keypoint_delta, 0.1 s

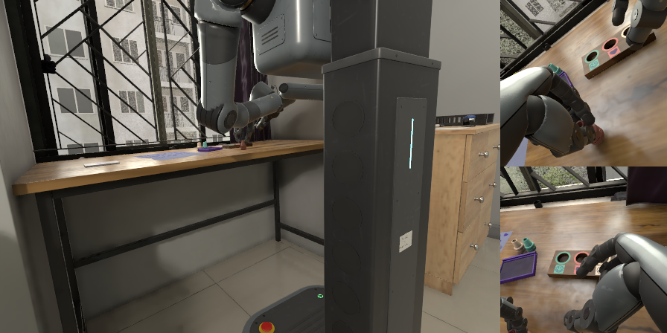R 24 -1 1161, -53 71 -47, -51 18 84, 28, tips 17 16 124, 26 77 125, 6 44 75, -13 40 66. L -27 52 1052, -7 100 5, 75 9 -66, 5, tips 17 -38 123, 24 -55 124, 6 -63 124, -14 -43 56. Base. Camera 854, -1 16 99, 100 5 0

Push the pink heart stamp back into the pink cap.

R499501501503499497499501504t500500500i499500500m500500500r500500500 L500515500496499501503500495t501482493i500505498m500514494r500500500 B500500500
